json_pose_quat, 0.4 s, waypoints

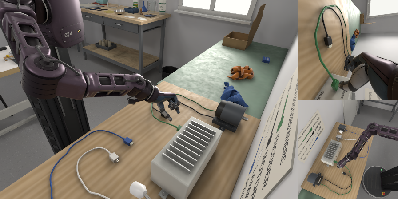R 599 -55 88, 68 -17 -72, 26 97 1, 27, tips 13 12 104, 13 66 105, 5 36 62, -9 34 55, -18 33 47. Camera 704 -568 537, -30 74 -59, 92 40 3
{"arm": {"position": [0.599, -0.055, 0.088], "rotation": [0.374, 0.121, 0.918, -0.046], "gripper": 0.027, "thumb": [0.013, 0.012, 0.104], "index": [0.013, 0.066, 0.105], "middle": [0.005, 0.036, 0.062], "ring": [-0.009, 0.034, 0.055], "little": [-0.018, 0.033, 0.047]}}

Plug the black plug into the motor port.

{"arm": {"position": [0.537, 0.006, 0.074], "rotation": [0.381, 0.157, 0.909, -0.064], "thumb": [0.012, 0.012, 0.104], "ring": [-0.009, 0.034, 0.054], "little": [-0.018, 0.033, 0.048]}}
